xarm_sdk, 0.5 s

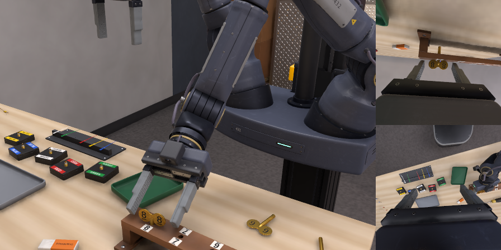R 448 -214 302, 0 0 -100, 0 100 0, 110. L 603 60 68, 83 26 -49, -30 95 0, 70. Camera 918 430 424, -67 -63 -39, -68 73 0
right.set_servo_cartesian([448.1, -213.6, 301.8, 179.9, -0.1, 180.0])
right.set_gripper_position(850)
left.set_servo_cartesian([603.2, 60.4, 68.3, 179.8, 60.3, -162.6])
left.set_gripper_position(540)

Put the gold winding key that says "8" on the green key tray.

right.set_servo_cartesian([448.2, -213.7, 301.7, 180.0, -0.1, 180.0])
left.set_servo_cartesian([604.9, 61.4, 66.9, 179.8, 60.3, -162.7])
left.set_gripper_position(231)
